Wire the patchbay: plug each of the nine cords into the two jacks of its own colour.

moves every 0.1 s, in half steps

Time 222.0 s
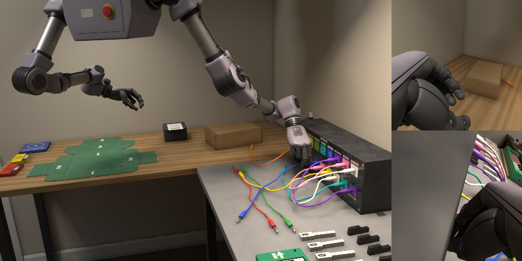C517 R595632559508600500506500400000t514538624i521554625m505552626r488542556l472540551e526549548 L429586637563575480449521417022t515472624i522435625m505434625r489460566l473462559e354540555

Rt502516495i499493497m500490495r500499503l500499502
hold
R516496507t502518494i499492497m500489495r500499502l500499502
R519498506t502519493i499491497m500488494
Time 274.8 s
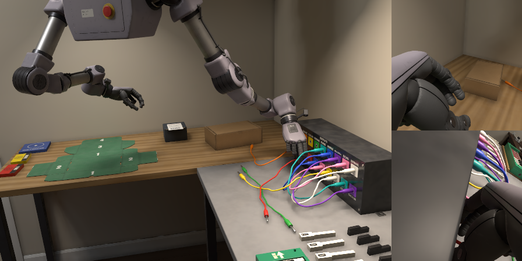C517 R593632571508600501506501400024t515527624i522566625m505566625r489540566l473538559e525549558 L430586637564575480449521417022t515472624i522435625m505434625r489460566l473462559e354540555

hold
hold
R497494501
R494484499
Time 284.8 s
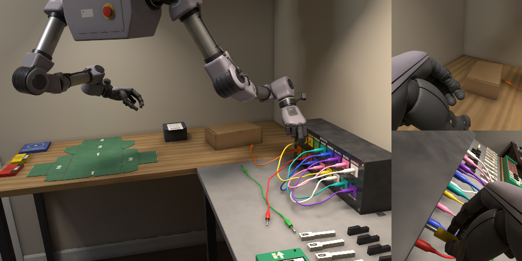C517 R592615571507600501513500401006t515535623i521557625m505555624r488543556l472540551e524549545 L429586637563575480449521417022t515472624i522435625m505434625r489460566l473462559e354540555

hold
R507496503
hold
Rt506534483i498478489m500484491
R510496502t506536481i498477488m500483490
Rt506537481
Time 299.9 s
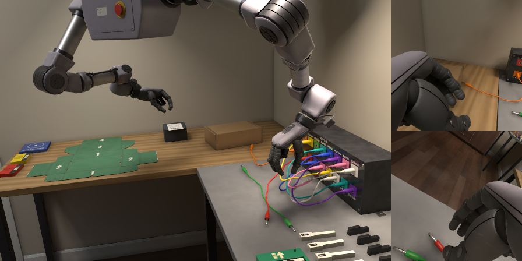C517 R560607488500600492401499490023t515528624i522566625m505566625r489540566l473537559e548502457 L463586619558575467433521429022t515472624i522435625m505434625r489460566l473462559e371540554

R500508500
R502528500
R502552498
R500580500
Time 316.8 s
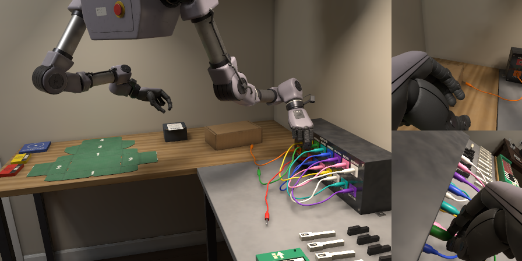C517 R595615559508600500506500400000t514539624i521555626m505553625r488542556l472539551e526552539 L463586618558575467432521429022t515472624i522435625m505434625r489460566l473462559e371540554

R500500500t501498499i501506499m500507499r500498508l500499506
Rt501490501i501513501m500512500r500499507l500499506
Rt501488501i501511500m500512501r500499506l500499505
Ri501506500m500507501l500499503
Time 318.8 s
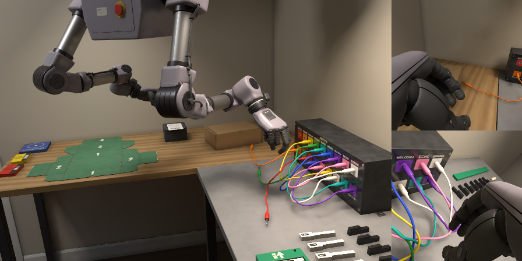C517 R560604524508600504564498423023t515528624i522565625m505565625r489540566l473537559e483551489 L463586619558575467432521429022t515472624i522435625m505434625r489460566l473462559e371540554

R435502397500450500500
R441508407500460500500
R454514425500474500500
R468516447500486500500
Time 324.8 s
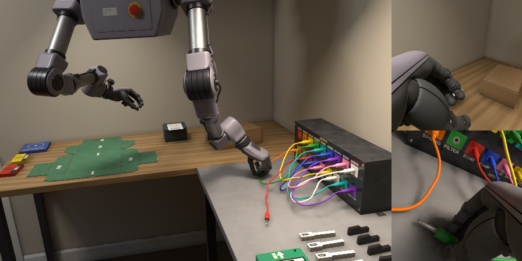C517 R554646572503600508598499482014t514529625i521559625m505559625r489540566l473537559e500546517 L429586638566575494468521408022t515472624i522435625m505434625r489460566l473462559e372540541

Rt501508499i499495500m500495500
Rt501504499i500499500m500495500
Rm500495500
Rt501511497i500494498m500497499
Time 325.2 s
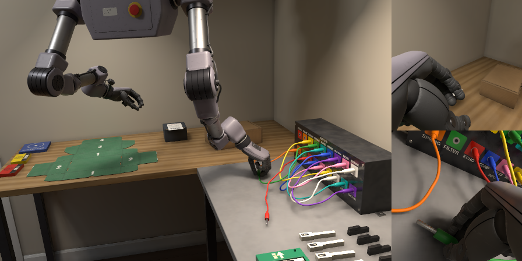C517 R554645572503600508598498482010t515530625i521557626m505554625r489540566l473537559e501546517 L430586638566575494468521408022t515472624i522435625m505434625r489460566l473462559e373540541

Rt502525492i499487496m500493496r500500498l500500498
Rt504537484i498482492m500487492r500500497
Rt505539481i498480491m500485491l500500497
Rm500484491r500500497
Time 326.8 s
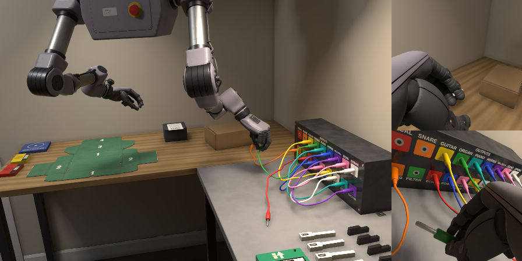C517 R556619573507600507587497452006t514534624i521555626m505554625r488542556l472539552e501542512 L429586638566575494468521408022t515472624i522435625m505434625r489460566l473462559e372540541

R549410525497574498500
R566448532497576498500
R574498538496578499500
R571546531496574499500
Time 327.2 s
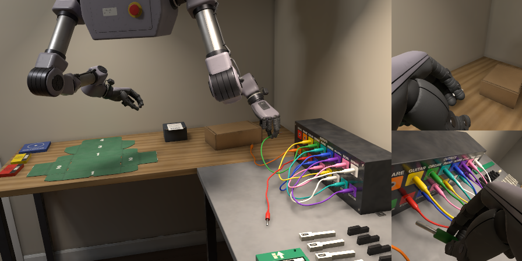C517 R570610580510600500545496411006t514534624i521555626m505554625r488543556l472540551e520548526 L430586638566575494468521408022t515472624i522435625m505434625r489460566l473462559e372540541

R555578522496562499500
R537592510496546499500
R523586502498528499500
R514562498
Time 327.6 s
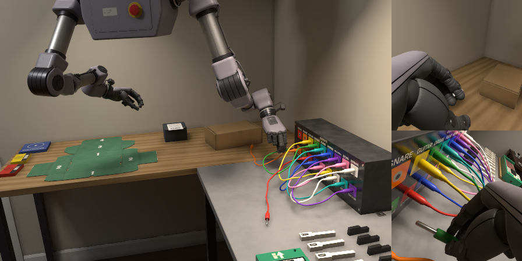C517 R577626581509599495518494402006t514534624i521555626m505554625r488543556l472540551e527553544 L429586638566575494468521408022t515472624i522435625m505434625r489460566l473462559e373540541

R508540496500502500500
R504520498
hold
hold
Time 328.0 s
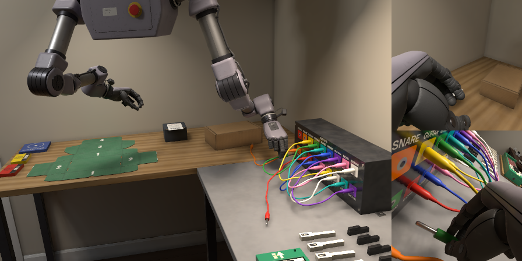C517 R578632581509599495517494402006t514534624i521555626m505554625r488543556l472540551e527554547 L429586638566575494468521408022t515472624i522435625m505434625r489460566l473462559e373540541

hold
hold
R510500503500504500500
R520500502500508503500
R535498506499510504500
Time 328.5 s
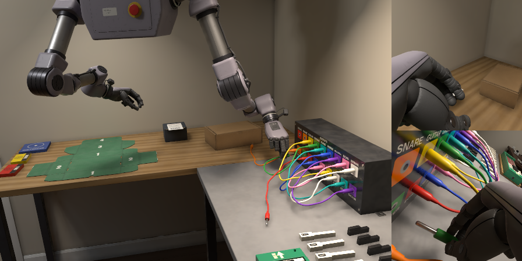C517 R580632581509600495514494401006t514534624i521555626m505554625r488543556l472540551e528553548 L429586638566575494468521408022t515472624i522435625m505434625r489460566l473462559e372540541

R540498506499512504500
R537500507500510503500
R531500505
R526500504499502502500
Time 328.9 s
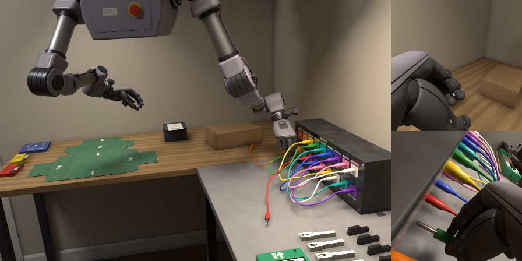C517 R587632582506600494508494401006t514534624i521555626m505554625r488543556l472540551e535552553 L429586638566575494468521408022t515472624i522435625m505434625r489460566l473462559e372540541

R524498505
R519498504500500500500
R513500502
hold
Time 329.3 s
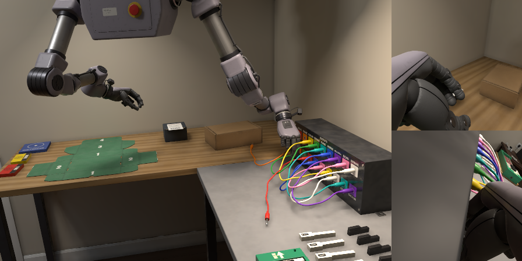C517 R591632583505600494508494401006t514534624i521555626m505554625r488543556l472540551e537551556 L429586638566575494468521408022t515472624i522435625m505434625r489460566l473462559e372540541

R508496503
Rt508536483i498478490
hold
Rt508538482i498478489m500482489
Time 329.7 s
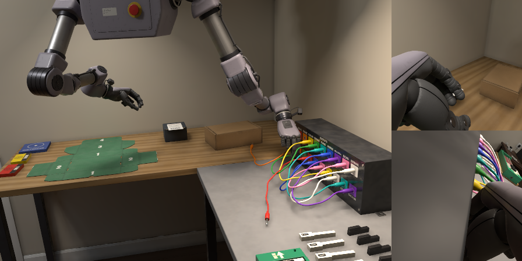C517 R591632583505600494508494401006t514534624i521555626m505554625r488543556l472540551e537551556 L429586638566575494468521408022t515472624i522435625m505434625r489460566l473462559e372540541

R509498501
Rt508539481i498477489
R510496503
R509498501
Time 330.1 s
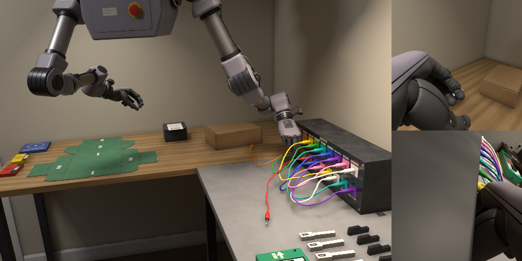C517 R592631583505600494508494401006t514534625i521555626m505554625r488543556l472540551e537551557 L429586638566575494468521408022t515472624i522435625m505434625r489460566l473462559e373540541

R509498501
hold
R508498503
hold
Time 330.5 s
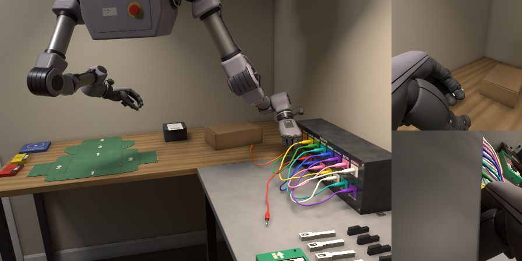C517 R592632583505600494508494401006t514534625i521555626m505554625r488543556l472540551e538551557 L429586638566575494468521408022t515472624i522435625m505434625r489460566l473462559e372540541

hold
hold
R504500501t508542478i498475487m500480488
R501502498t508543477i498474487m500480487
R501502498
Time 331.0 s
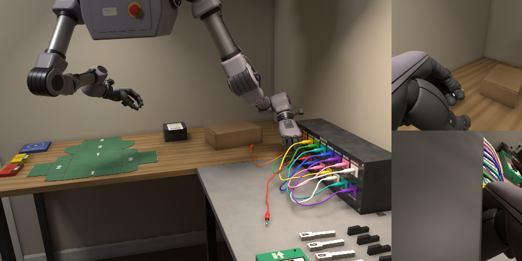C517 R592632583505600494508494401006t514534625i521555626m505554625r488543556l472540551e538551557 L429586638566575494468521408022t515472624i522435625m505434625r489460566l473462559e373540541

Rt506534485i498480491m500484491
Rt502512496i499493497m500494497
Rt501500500i500501500m500501500
Rt500499500
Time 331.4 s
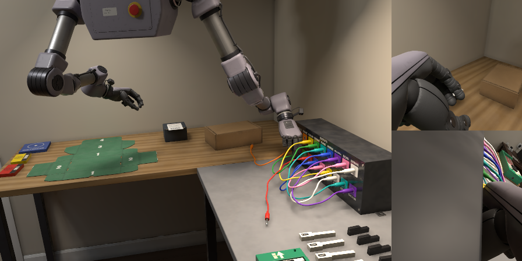C517 R592632583505600494508494401009t514532625i521557626m505556626r488543556l472540551e537551557 L429586638566575494468521408022t515472624i522435625m505434625r489460566l473462559e373540541

Ri500501500
Rt500500499m500500499
Rt500498499i500503499m500503499
Rt501495499i501508499m500508499r500499503l500499502
Rm500508500r500499505l500498505
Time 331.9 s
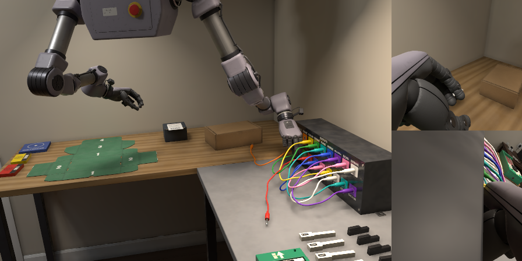C517 R593632583506600494508494401018t514528624i522562625m505561624r488542557l472539552e537551557 L429586638566575494468521408022t515472624i522435625m505434625r489460566l473462559e373540541

Rt501499500i500504500m500505501r500499505l501498506
R496502499t501502501r500499506l500499505
R481504499501502496500r500499505l500500503
R470504498500502493500r500499504l500500502
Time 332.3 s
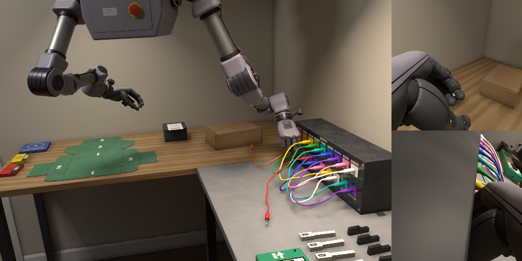C517 R590632583507600494507494400020t515529625i522564625m505564625r489541564l473538558e536551557 L430586638566575494468521408022t515472624i522435625m505434625r489460566l473462559e373540541

R475504497501502496500t500501500
Rt500503500i500498500m500498500r500500501l500500501
Rt500506500i500495500m500495500r500500501
R500500500t500506500m500495500
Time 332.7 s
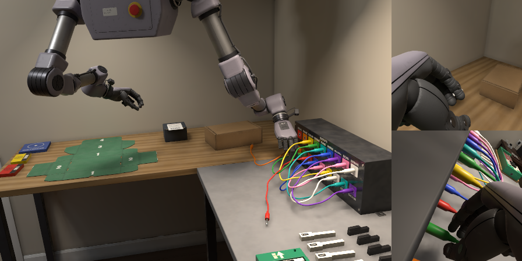C517 R588633583509599495506494400013t515533625i522561625m505561626r489540566l473538559e534552555 L429586638566575494468521408022t515472624i522435625m505434625r489460566l473462559e373540541

Rt500506500i500495500m500495500
Rt500506500i500495500m500495500
Rt500506500i500495500m500495500
Rt500501500i499494500m500494500
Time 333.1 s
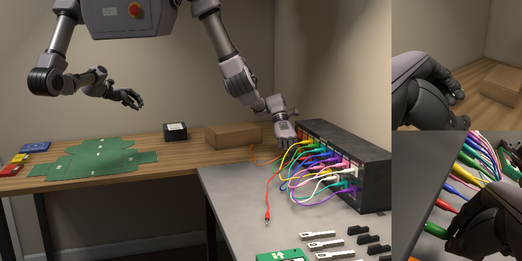C517 R588633583509599495506494400005t515537626i521557626m505557626r489540566l473538559e534552555 L429586638566575494468521408022t515472624i522435625m505434625r489460566l473462559e373540541

R500500500i500500499m500494499
Rt500501499i500500499m500493499
Rm500493499
Rt500505499m500497499
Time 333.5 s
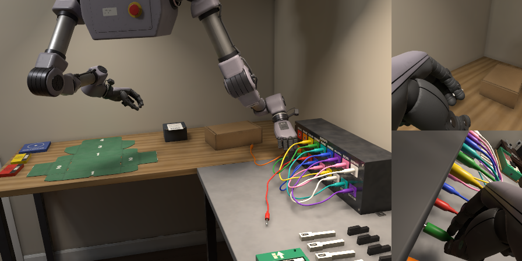C517 R588633582508599494507494400005t515535626i521556625m505553627r489540566l473538559e534552555 L429586638566575494468521408022t515472624i522435625m505434625r489460566l473462559e372540541

Rt502520494i499493498m500492495r500500499l500500499
Rt504535485i499485494m500485490r500500497l500500497
Rt506543476i498481491m500479486
Rt506542476i498480491r500500497
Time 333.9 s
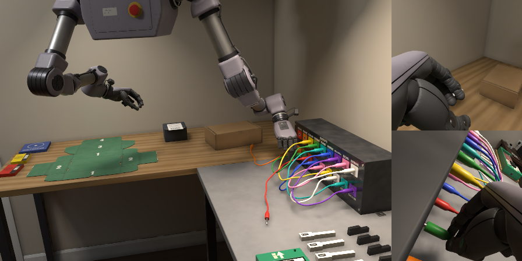C517 R588633583509599495507494400000t514539625i521555625m505553626r489540563l473538557e534552555 L429586638566575494468521408022t515472624i522435625m505434625r489460566l473462559e373540541

Rt507542475i498480490m500478486r500500497l500500498
Rt507542475l500500498
Ri498479490r500500497l500500498
Rt507544473i498478489m500477485l500501498
Rr500501497l500501498
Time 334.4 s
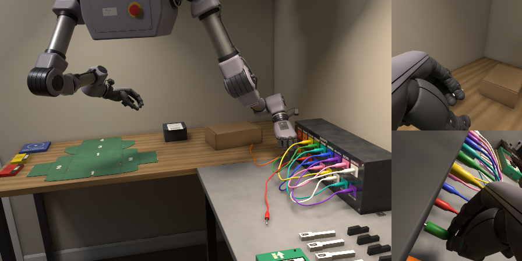C517 R588633583509599494507494400000t514539625i521555625m505553626r489540559l473538554e534552555 L429586638566575494468521408022t515472624i522435625m505434625r489460566l473462559e373540541

Rr500501497l500501498
Rl500501498
R501502498
Rr500501499l500501499
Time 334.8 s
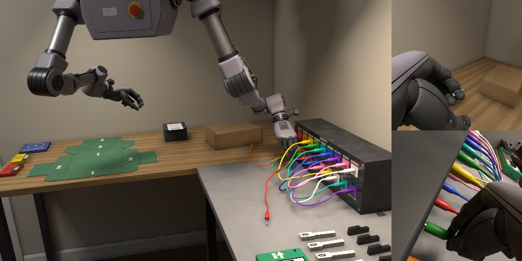C517 R588633583509599495507494400000t514539625i521555625m505553626r488541557l472540552e534552555 L429586638566575494468521408022t515472624i522435625m505434625r489460566l473462559e373540541

hold
hold
R512498501
R520494502
R522492504500500497500
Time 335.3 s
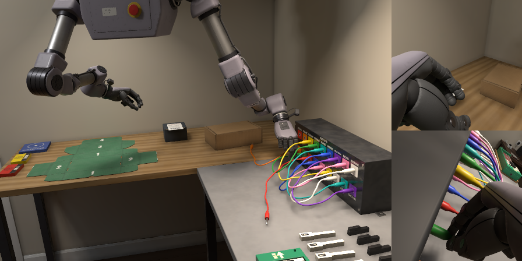C517 R588633583507600494506494400000t514540624i521555625m505553626r488542556l472540551e535552555 L429586638566575494468521408022t515472624i522435625m505434625r489460566l473462559e372540541

R524492505
R525490506
R527490507
R527490507
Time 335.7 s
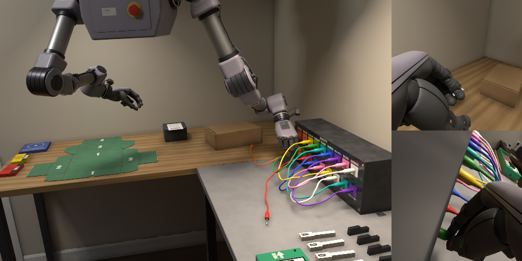C517 R589632583507600494506493400000t514540624i521555625m505553626r488542556l472540551e536552556 L428586638566575494468521408022t515472624i522435625m505434625r489460566l473462559e372540541

R527490510
R530490509
R528492505
hold
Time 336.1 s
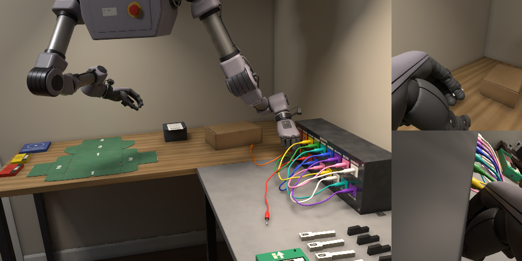C517 R591632583508599494506493400000t514540624i521555625m505553626r488542556l472540551e536551557 L429586638566575494468521408022t515472624i522435625m505434625r489460566l473462559e373540541

R515494503
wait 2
R519494504
R522494504
R526494504
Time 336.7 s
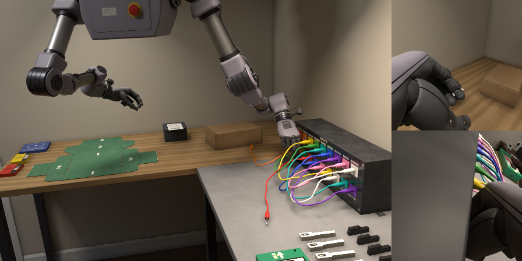C517 R591632583508600494506493400000t514540624i521555625m505553626r488542556l472540551e537551557 L429586638566575494468521408022t515472624i522435625m505434625r489460566l473462559e372540541

R530494507
hold
hold
hold
R513496502t507540477i498480490m500480487
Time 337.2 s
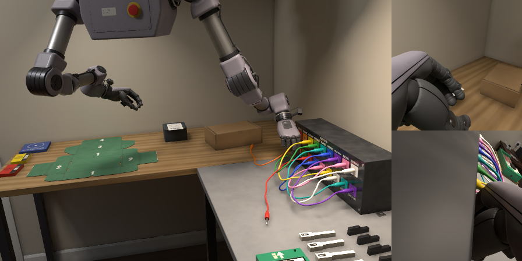C517 R591632583507600494506493400000t514540624i521555625m505553626r488542556l472540551e537551558 L428586638566575494468521408022t515472624i522435625m505434625r489460566l473462559e372540541

R503500500t504521490i499491496m500491494r500499504l500499503
R501500498t501499498i500504499m500505498r500498508l500499505
Rt501491500i501508500m500510499r500499507l501498507
Rt500490500i501509501m500510500r500499506l500498506
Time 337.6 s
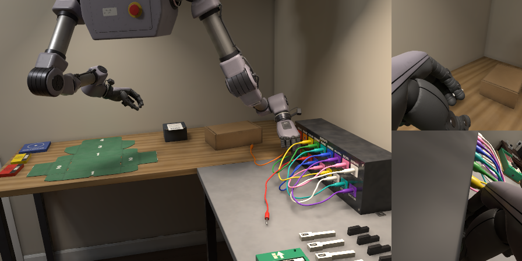C517 R591632583509599494507494400011t515534624i522561625m505560625r489541563l473538557e536551557 L429586638566575494468521408022t515472624i522435625m505434625r489460566l473462559e373540541

Rt501491501
R499500502t500497500i500502500m500502500
R496496502
R496490502m500499500
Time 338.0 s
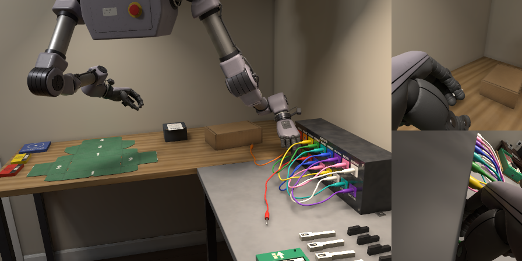C517 R591632583509599494506494400020t515529624i522564625m505564625r489540566l473537560e536551557 L429586638566575494468521408022t515472624i522435625m505434625r489460566l473462559e373540541

R492480504t500501500
R486470510
R479460512
R472452512502500501500
